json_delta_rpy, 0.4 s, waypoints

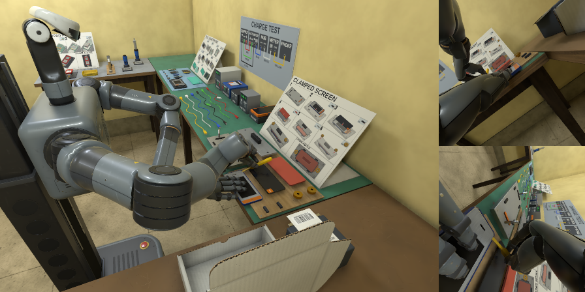R 612 -132 845, 64 -9 -76, 13 99 0, 3, tips 17 35 123, 24 56 125, 6 53 124, -14 43 57. L 447 -206 764, 36 0 -93, -93 -1 -36, 29, tips 57 -103 74, 33 -143 96, 6 -153 101, -22 -144 97. Base. Camera 228 -766 1398, 30 78 -55, 93 -36 0

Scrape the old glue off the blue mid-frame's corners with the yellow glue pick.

{"right": {"position": {"x": 1.5, "y": 2.1, "z": -1.2}, "grip": 0.00, "thumb": {"thumb_x": 6.4, "thumb_y": 34.5, "thumb_z": -16.7}, "index": {"index_x": -2.0, "index_y": -21.2, "index_z": -10.1}, "middle": {"middle_x": 0.0, "middle_y": -15.9, "middle_z": -9.9}, "ring": {"ring_x": 0.1, "ring_y": 0.1, "ring_z": 0.0}}, "left": {"position": {"x": -0.5, "y": 0.2, "z": -5.8}, "rotation": {"roll": 0.0, "pitch": 1.8, "yaw": 0.0}, "grip": 0.14, "thumb": {"thumb_x": -0.1, "thumb_y": -0.2, "thumb_z": 0.0}, "index": {"index_x": -1.0, "index_y": 1.3, "index_z": 1.8}, "middle": {"middle_x": 0.0, "middle_y": 7.0, "middle_z": 8.0}, "ring": {"ring_x": 1.1, "ring_y": 1.5, "ring_z": 2.0}}}
